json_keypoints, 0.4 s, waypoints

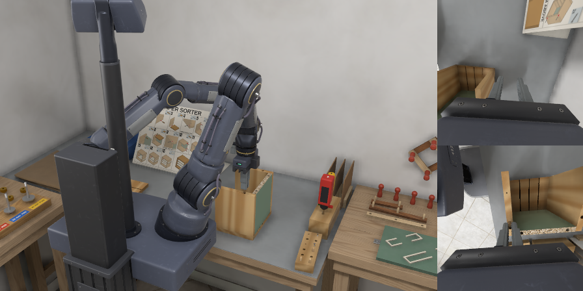R 302 -255 216, 0 0 -100, 100 0 0, 6. L 555 -106 210, 0 2 -100, 100 1 0, 30. Base. Camera -960 -765 1019, 81 39 -43, 43 -90 0
{"right": {"points": [302.2, -254.9, 336.3, 288.6, -254.7, 216.4, 314.8, -254.7, 216.3]}, "left": {"points": [555.7, -107.9, 329.6, 580.1, -105.9, 209.5, 530.3, -106.3, 209.7]}, "base": [0.0, 0.0, 0.000]}

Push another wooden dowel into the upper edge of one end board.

{"right": {"points": [301.6, -255.0, 329.6, 291.2, -255.3, 209.6, 311.5, -255.1, 209.5]}, "left": {"points": [555.2, -108.1, 329.7, 579.8, -105.8, 209.7, 530.1, -106.4, 209.8]}, "base": [-0.1, -0.5, 0.000]}
